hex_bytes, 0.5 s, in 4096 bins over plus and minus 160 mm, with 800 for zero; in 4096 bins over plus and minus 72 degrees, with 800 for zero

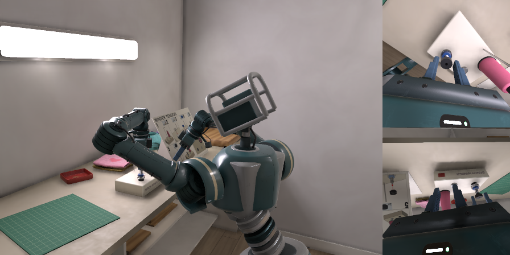R -51 420 1305, -52 85 10, -18 0 -98, 31. L -197 433 1220, 0 100 0, -9 0 100, 35. Base. Camera 553, 1 21 98, 100 -3 0

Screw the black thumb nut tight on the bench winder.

800800800800800800B8D8088008047FE8061C5ADA800800800
